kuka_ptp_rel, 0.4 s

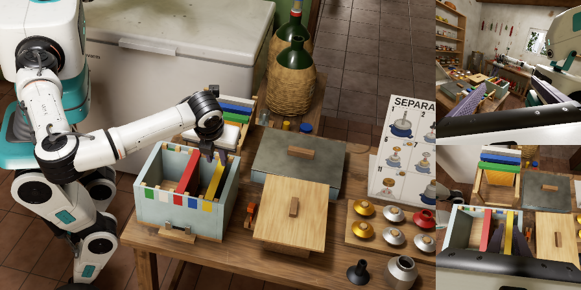R joints 82 80 -74 96 -73 80 -46, 464 -384 974, 20 37 -91, 88 -47 0, 26. L joints 27 62 7 103 -30 86 -27, 360 232 1215, -5 -100 -7, -92 1 40, 128. Torso joints 348. Base. Camera 278 -1282 1822, 15 74 -66, 98 -17 3

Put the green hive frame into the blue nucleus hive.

R: PTP_REL {A1 1.26, A2 -1.47, A3 0.51, A4 9.06, A5 -7.34, A6 -3.30, A7 26.34}
